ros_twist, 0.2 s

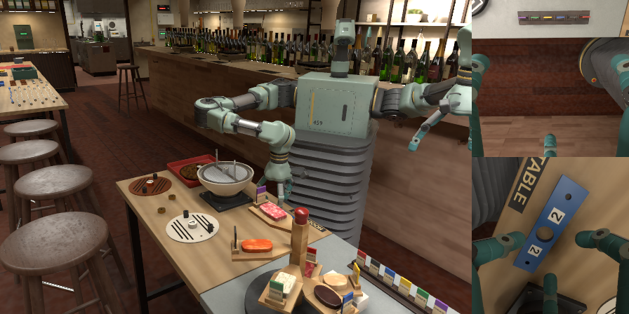R 390 -91 833, 0 0 -100, 88 -48 0, 63, tips 0 -40 142, 35 20 142, -34 20 141. L 527 365 1141, 0 0 -100, 0 -100 0, 142, tips 0 82 147, 71 -41 147, -71 -41 147. Base. Camera 1375 259 1411, -82 -43 -37, -46 89 0

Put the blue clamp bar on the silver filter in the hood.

right_twist: {linear: {x: 0.001, y: 0.001, z: -0.028}, angular: {x: 0.00, y: 0.00, z: 0.00}}
right_gripper: {position: 0.063}
right_thumb: {thumb_x: 0.000, thumb_y: 0.000, thumb_z: 0.000}
right_index: {index_x: 0.000, index_y: 0.000, index_z: 0.000}
right_middle: {middle_x: 0.000, middle_y: 0.000, middle_z: 0.000}
left_twist: {linear: {x: 0.000, y: 0.000, z: 0.000}, angular: {x: 0.00, y: 0.00, z: 0.00}}
left_gripper: {position: 0.142}
left_thumb: {thumb_x: 0.000, thumb_y: 0.000, thumb_z: 0.000}
left_index: {index_x: 0.000, index_y: 0.000, index_z: 0.000}
left_middle: {middle_x: 0.000, middle_y: 0.000, middle_z: 0.000}
cmd_vel: {linear: {x: 0.000, y: 0.000}, angular: {z: 0.00}}
